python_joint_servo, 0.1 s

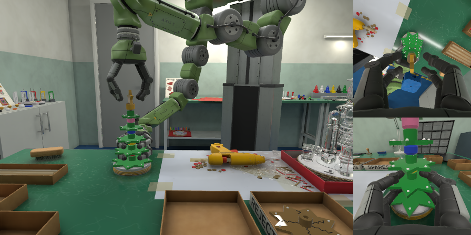R joints -1 6 4 57 121 -57 -12, 600 -4 52, 67 74 -6, 74 -67 0, 30, tips 18 -23 146, 18 23 146, -18 23 146, -18 -23 146. L joints -21 30 59 15 133 131 -46, 603 -1 220, 1 0 -100, 94 -33 1, 44, tips 19 30 147, 18 -30 147, -18 -30 146, -18 30 147. Torso joints 719. Base. Camera 936 532 270, -69 -70 -18, -72 70 1
right.servo_j([-0.022, 0.111, 0.068, 0.997, 2.114, -1.002, -0.208])
right.gripper.move(0.030)
right.move_thumb(0.018, -0.023, 0.146)
right.move_index(0.018, 0.023, 0.146)
right.move_middle(-0.018, 0.023, 0.146)
right.move_ring(-0.018, -0.023, 0.146)
left.servo_j([-0.362, 0.516, 1.037, 0.269, 2.314, 2.280, -0.804])
left.gripper.move(0.044)
left.move_thumb(0.019, 0.030, 0.147)
left.move_index(0.018, -0.030, 0.147)
left.move_middle(-0.018, -0.030, 0.146)
left.move_ring(-0.018, 0.030, 0.147)
torso.move(0.719)
base.move(0.000, 0.000, 0.000)

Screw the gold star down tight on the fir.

right.servo_j([-0.021, 0.116, 0.062, 0.982, 2.117, -1.007, -0.215])
right.move_thumb(0.018, -0.023, 0.147)
right.move_middle(-0.018, 0.026, 0.147)
right.move_ring(-0.018, -0.026, 0.147)
left.servo_j([-0.316, 0.620, 0.926, 0.260, 2.324, 2.264, -0.892])
left.move_thumb(0.019, 0.029, 0.147)
left.move_middle(-0.018, -0.029, 0.146)
torso.move(0.716)
